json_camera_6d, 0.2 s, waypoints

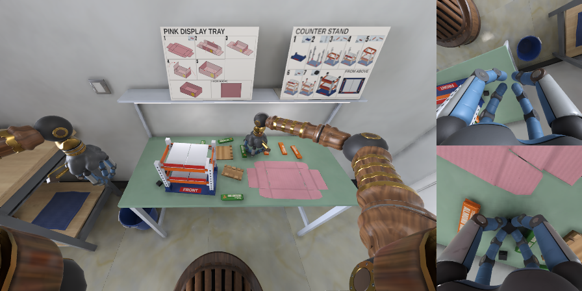R 239 42 996, 3 63 77, -94 -24 23, 21, tips 0 -21 178, 20 0 178, 0 20 178, -21 0 179. L -519 143 663, -1 70 72, -91 30 -30, 22, tips 0 21 179, 21 0 178, 0 -20 179, -21 0 179. Base. Head 0 46. Camera 764, 0 -69 -72
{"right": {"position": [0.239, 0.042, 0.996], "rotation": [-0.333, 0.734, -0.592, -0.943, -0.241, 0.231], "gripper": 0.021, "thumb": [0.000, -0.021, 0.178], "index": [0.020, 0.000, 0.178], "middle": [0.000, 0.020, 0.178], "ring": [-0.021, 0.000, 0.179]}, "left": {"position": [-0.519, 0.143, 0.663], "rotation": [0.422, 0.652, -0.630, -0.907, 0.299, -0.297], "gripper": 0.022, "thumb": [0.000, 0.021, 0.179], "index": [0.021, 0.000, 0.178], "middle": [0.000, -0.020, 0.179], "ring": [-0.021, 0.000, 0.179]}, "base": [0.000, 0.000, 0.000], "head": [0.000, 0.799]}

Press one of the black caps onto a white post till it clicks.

{"right": {"position": [0.239, 0.042, 0.997], "rotation": [-0.333, 0.734, -0.592, -0.943, -0.241, 0.231], "gripper": 0.007, "thumb": [0.000, -0.010, 0.173], "index": [0.002, 0.000, 0.169], "middle": [0.000, 0.004, 0.169], "ring": [-0.002, 0.000, 0.168]}, "left": {"position": [-0.519, 0.143, 0.663], "rotation": [0.422, 0.652, -0.630, -0.907, 0.299, -0.297], "gripper": 0.022, "thumb": [0.000, 0.021, 0.178], "index": [0.021, 0.000, 0.178], "middle": [0.000, -0.021, 0.179], "ring": [-0.021, 0.000, 0.179]}, "base": [0.000, 0.000, 0.000], "head": [0.000, 0.799]}
